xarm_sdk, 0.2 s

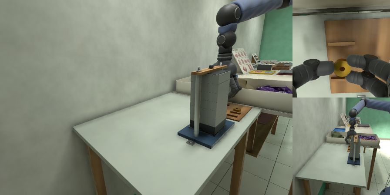R 557 -465 55, 0 1 -100, -83 55 0, 18, tips 0 -22 159, 15 18 160, -15 18 160. Camera 657 305 286, 34 -90 -29, -94 -33 -6
arm.set_servo_cartesian([557.4, -465.2, 54.8, -180.0, 0.4, -123.5])
arm.set_gripper_position(98)
arm.move_thumb(0.0, -21.9, 158.7)
arm.move_index(15.2, 18.1, 159.9)
arm.move_middle(-15.2, 18.3, 160.2)

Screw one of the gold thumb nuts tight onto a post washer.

arm.set_servo_cartesian([557.1, -463.4, 82.5, -179.9, 0.3, -104.6])
arm.set_gripper_position(11)
arm.move_thumb(0.0, -15.4, 155.7)
arm.move_index(15.2, 13.1, 157.9)
arm.move_middle(-15.2, 11.8, 157.3)
